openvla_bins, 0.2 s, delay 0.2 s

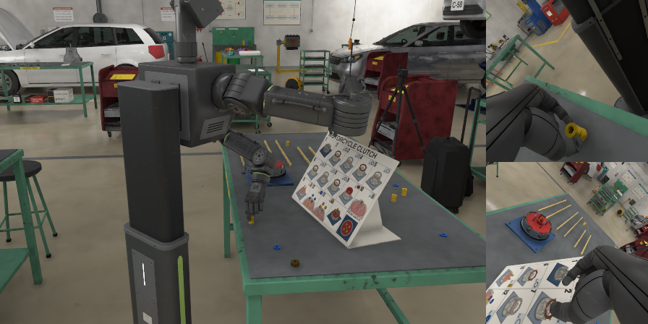R 315 -103 1496, 0 95 31, -17 -31 94, 15, tips 13 20 104, 13 58 105, 5 36 62, -8 34 55, -18 33 50. L 29 185 1468, 0 95 31, 36 -29 89, 10, tips 13 -24 104, 13 -55 105, 5 -37 63, -8 -34 55, -17 -33 50. Base. Camera 1504, 0 -95 -31

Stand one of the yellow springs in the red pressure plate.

128 128 128 128 128 128 47 128 128 128 128 128 128 128 128 128 128 128 128 128 128 128 128 116 127 128 125 128 17 128 128 128 128 128 128 128 128 128 128 128 128 128 128 128 128 128 128
